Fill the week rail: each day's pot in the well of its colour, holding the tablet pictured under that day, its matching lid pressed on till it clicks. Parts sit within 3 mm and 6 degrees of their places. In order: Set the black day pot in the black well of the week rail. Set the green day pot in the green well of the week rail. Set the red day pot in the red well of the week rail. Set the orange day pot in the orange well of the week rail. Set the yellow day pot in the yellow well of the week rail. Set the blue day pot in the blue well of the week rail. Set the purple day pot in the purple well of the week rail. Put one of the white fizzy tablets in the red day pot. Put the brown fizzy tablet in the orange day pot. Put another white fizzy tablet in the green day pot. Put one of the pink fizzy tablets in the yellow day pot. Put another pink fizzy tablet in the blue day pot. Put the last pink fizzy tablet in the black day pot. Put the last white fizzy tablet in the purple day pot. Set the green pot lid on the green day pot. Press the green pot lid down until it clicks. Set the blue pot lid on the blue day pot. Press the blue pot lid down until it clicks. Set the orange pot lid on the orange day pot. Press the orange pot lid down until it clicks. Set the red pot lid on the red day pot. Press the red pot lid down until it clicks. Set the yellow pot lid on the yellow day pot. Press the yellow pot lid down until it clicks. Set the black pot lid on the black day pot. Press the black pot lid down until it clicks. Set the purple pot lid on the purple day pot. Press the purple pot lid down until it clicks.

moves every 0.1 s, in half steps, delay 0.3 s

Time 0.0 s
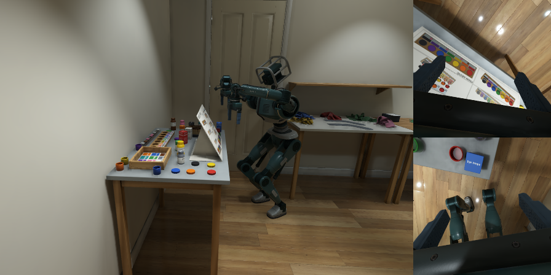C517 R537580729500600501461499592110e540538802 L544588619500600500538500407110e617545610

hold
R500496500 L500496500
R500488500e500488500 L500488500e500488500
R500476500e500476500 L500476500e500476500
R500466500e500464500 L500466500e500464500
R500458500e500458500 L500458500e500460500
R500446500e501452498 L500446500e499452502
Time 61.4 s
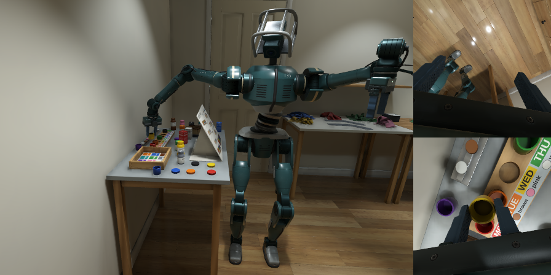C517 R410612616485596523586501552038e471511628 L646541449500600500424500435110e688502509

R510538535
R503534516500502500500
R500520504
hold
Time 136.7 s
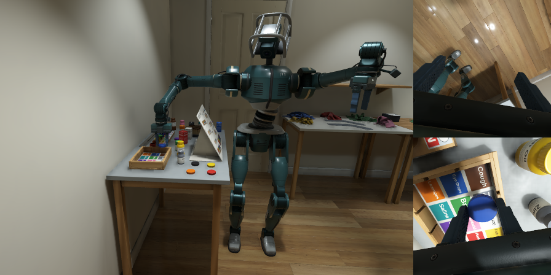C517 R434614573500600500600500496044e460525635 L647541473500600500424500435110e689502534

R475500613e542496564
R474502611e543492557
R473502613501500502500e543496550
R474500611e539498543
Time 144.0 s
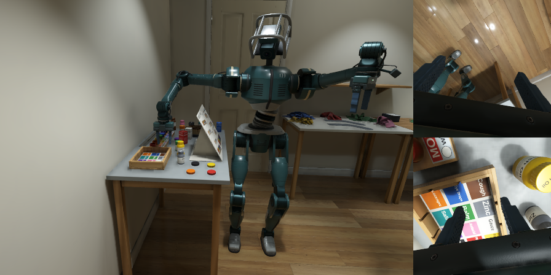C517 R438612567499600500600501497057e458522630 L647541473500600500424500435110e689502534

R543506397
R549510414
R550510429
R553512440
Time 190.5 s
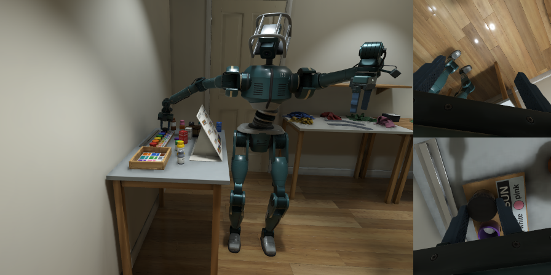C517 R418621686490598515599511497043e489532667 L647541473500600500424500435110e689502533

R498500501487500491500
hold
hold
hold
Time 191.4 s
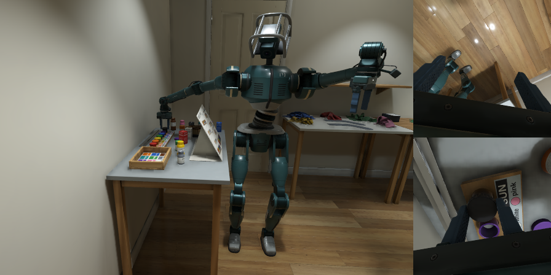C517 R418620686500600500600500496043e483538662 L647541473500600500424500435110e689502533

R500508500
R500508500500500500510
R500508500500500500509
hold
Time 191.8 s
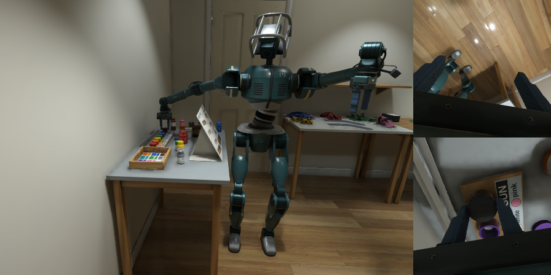C517 R418621686500600500600500496043e483539662 L647541473500600500424500435110e689502533

hold
R501496502
R501482502
R501470502
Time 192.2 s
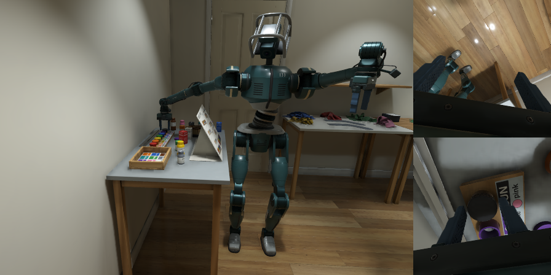C517 R418622686500600500600500496052e483540661 L647541473500600500424500435110e689502533

R502474499
hold
hold
hold
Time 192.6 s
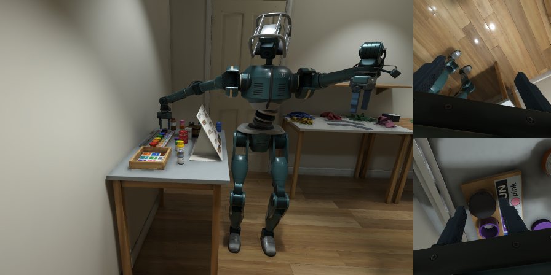C517 R418618687500600500600500496052e484536663 L647541473500600500424500435110e689502533

R500500500500500500474
hold
hold
hold
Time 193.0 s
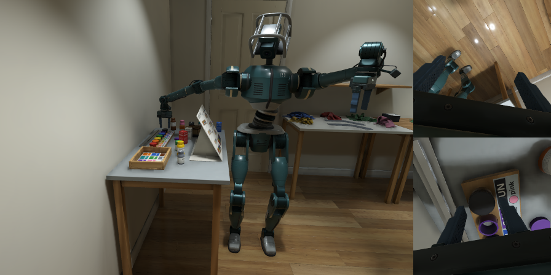C517 R418618686500600500600500496052e484536663 L647541473500600500424500435110e689502533

hold
hold
hold
hold
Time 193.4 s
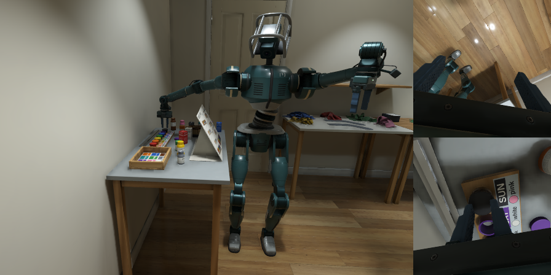C517 R418618686500600500600500496026e484536663 L647541473500600500424500435110e689502533

R500510500
R500518500
R500524500
R500524500
R500522500
R500528500
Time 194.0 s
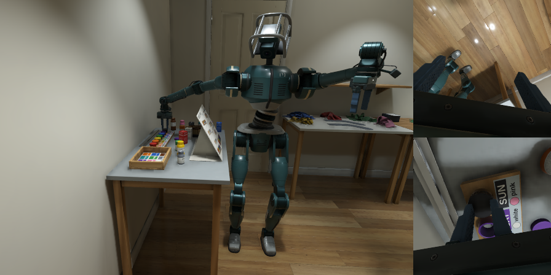C517 R418621686500600500600500496026e484538662 L647541473500600500424500435110e689502533

hold
hold
hold
hold
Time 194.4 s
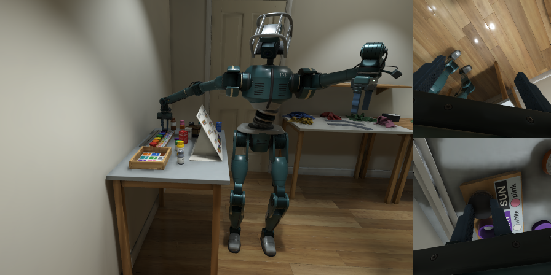C517 R418621687499600500600501496026e483539661 L648542473500600500424500435110e689502533

R504496494
R510468488499502498531
R516456483502512499500
R522460480505524497500
R523478478507534496500
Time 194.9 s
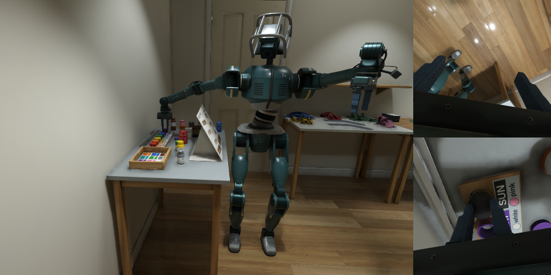C517 R419619686500600500600500496029e485536664 L647541473500600500424500435110e689503533

R521490479507538496500
R524496477507538496500
R527498473507538496500e502462504
R531502472507538496500e499458498
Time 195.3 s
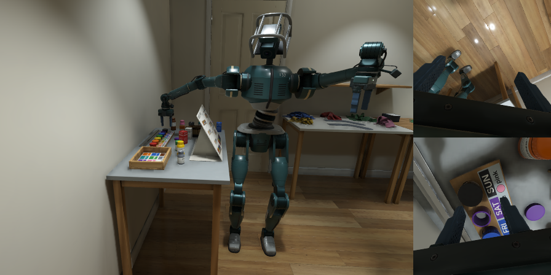C517 R423613681502600505597499475057e489527668 L647541473500600500424500435110e689502533

R532504469507538496500e493458495
R532504471509538496500e488456488
R531504472506538495500e480456481
R530506470505538493500e475462477
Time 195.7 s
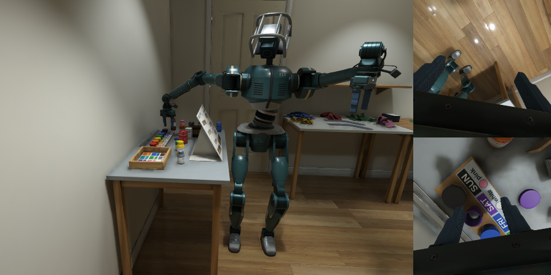C517 R429613675506599509586499449057e489519668 L647541473500600500424500435110e689502533

R530506470505538493500
R530506470505536493500
R531508472505536491500
R529508472505538491500
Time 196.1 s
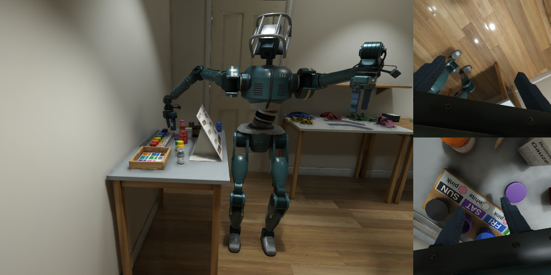C517 R435614669513598512569499428057e485511664 L647541473500600500424500435110e689502533

R525508474505538493500
R521508479504536494500
R519510480504534494500
R519522480502524495500
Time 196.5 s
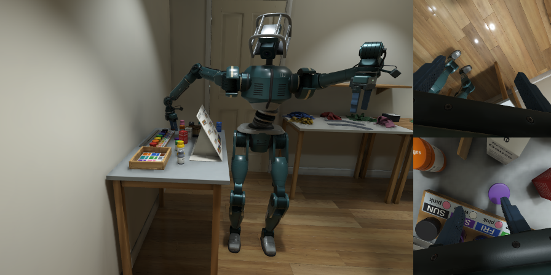C517 R441616664521597511547500412057e482509662 L647541473500600500424500435110e689502533

R520530477501512497500
R514524484
hold
hold
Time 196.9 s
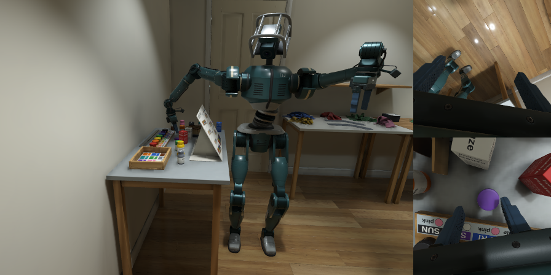C517 R446620659526596508531500405057e480511660 L647541473500600500424500435110e689503533

hold
R498516501
R497532499
R497540499
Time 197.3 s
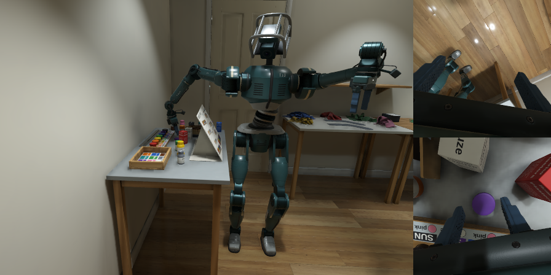C517 R446621658526596508531500405057e480511660 L647541473500600500424500435110e689502533

R498536501e496532500
R500528500
R500518500500500500482
R500510500
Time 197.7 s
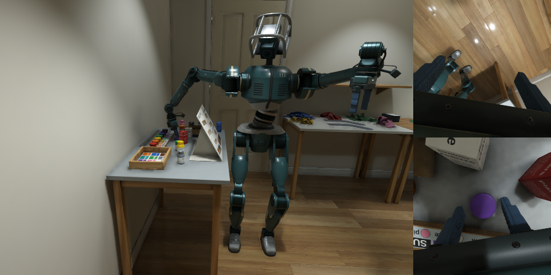C517 R446628658526596508531500405057e478517659 L647541473500600500424500435110e689502533

R500506500
hold
hold
R500504500500500500495
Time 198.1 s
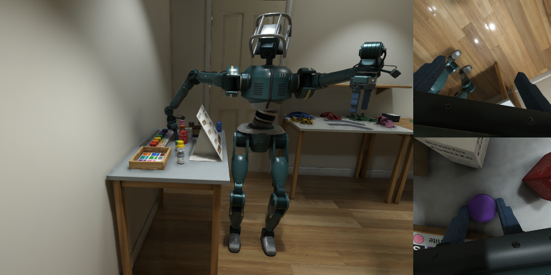C517 R446631658526596508531500405043e478519659 L648541473500600500424500435110e689502533

hold
R499498498
R491476495500496500500
R482452491500490500500
R473450491500478500500
R467462487500468500500
R463472487500462500500
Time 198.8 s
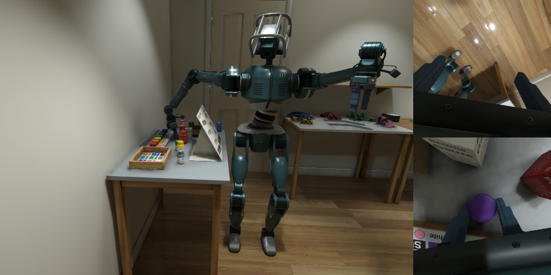C517 R444626657526596509534500406043e477516659 L647541473500600500424500435110e689502533

R461474488500460500500
R458472501500462500500
R455472513500466500500e496502495
R464482522500464500500e501506502
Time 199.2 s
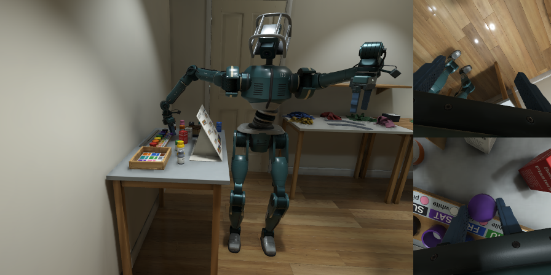C517 R437619655523596515557500418043e475512655 L647541473500600500424500435110e689502533

R475492521501462502500
R480498523501460502500
R478498524501460502500
R476500528500460500500
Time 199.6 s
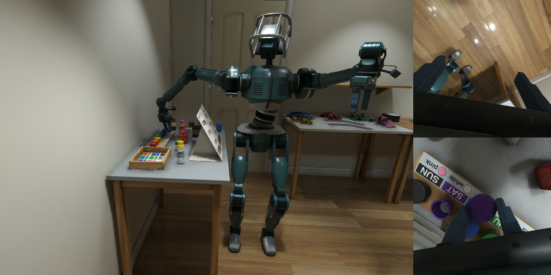C517 R429615658518596521577500436043e475512655 L647541473500600500424500435110e689503533

R474500528500460500500
R476500528500460500500
R476500528501462502500
R478500524501462502500
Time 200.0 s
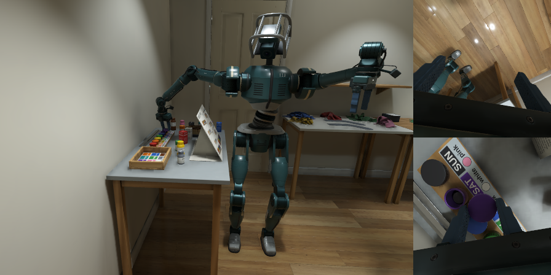C517 R424615664511596525592500461043e475513655 L647541473500600500424500435110e689503533

R481500520500462500500
R481508520500470500500
R481514520500480500500
R486514513
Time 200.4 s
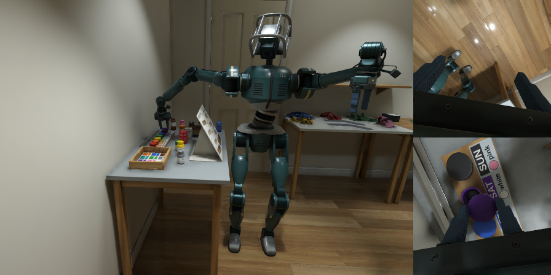C517 R420615669503596527599500488043e476514657 L647541473500600500424500435110e689503533

R494512505
hold
hold
hold
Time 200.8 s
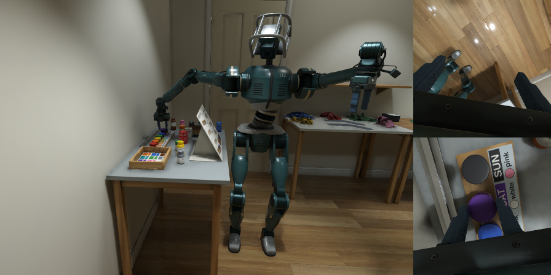C517 R417618672501596527600500497043e475518657 L647541473500600500424500435110e689503533

hold
R502502504
R503504505
R502506504
R501506502
R500508500
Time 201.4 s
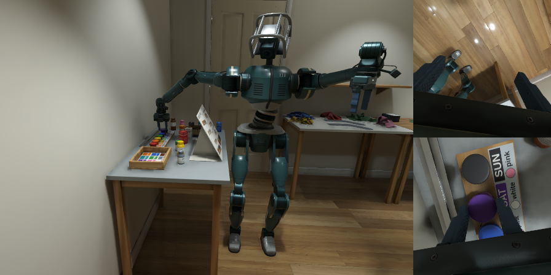C517 R417618672501596528600500497043e475519657 L647541473500600500424500435110e689503533

R500510500
R499510498
R500508500500500500510
R500508500500500500507
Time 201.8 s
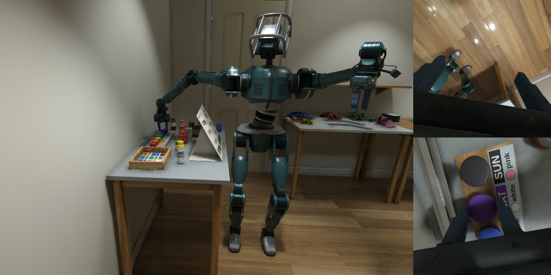C517 R417619673501596527600500497043e475520657 L647541473500600500424500435110e689503533

hold
hold
R500496500
R501486506
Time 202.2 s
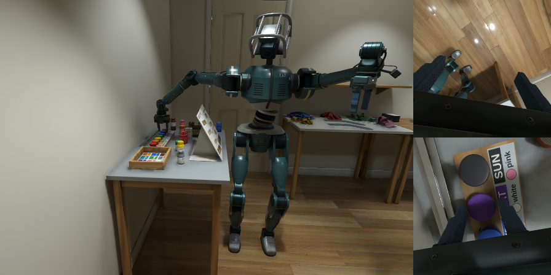C517 R417621673501596528600500497050e475521656 L647541473500600500424500435110e689503533

R500478513497500499500e512492512
R500482509485500501500e524510526
R499494498470500502476e531526532
R500502491462500501500
